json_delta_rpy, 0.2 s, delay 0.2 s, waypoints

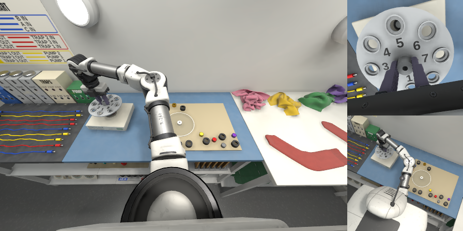R 747 379 139, 0 -1 -100, -9 -100 1, 25. Base. Head -2 50. Camera 247 -2 600, 64 -2 -76, -3 -100 0

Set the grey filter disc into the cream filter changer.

{"arm": {"position": {"x": -1.5, "y": -0.7, "z": -9.7}, "rotation": {"roll": 0.3, "pitch": 0.0, "yaw": -0.9}, "grip": 0.12}, "base": {"forward": -0.4, "left": -0.1, "turn_left": 0.0}, "head": {"pan": 0.1, "tilt": -0.1}}
